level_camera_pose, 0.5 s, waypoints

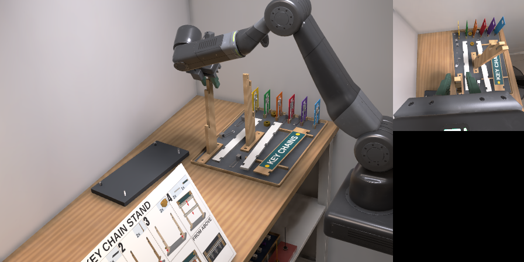R -21 840 1727, 26 87 43, 85 0 -52, 36. Base. Camera 1107, -4 51 86, 100 8 0
R495710682526587543585500448036 B500500500

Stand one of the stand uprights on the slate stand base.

R495710682526587543585500448004
